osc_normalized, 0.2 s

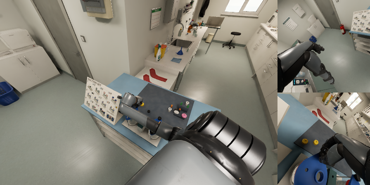R 524 -347 166, 0 0 -100, 31 -95 0, 18, tips 16 29 123, 25 65 125, 6 62 125, -13 40 59. L 371 482 601, 0 0 -100, -100 0 0, 96, tips 17 13 122, 29 -106 123, 6 -107 125, -18 -107 121. Base. Head -38 45. Camera 114 -50 825, 56 -44 -71, -62 -79 0

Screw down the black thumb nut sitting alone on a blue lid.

[0.000, 0.000, 0.000, -0.003, -0.003, -0.447, 0.92, 0.006, 0.000, 0.001, 0.000, 0.000, 0.000, 0.000, 0.000, 0.000, 0.000, 0.006, -0.009, 0.000, 0.000, 0.000, 0.000, 0.000, 0.000, -1.00, 0.000, 0.000, 0.000, 0.000, 0.000, 0.000, 0.000, 0.000, 0.000, 0.000, 0.000, 0.000, 0.000, 0.000, 0.000, 0.000, 0.000]
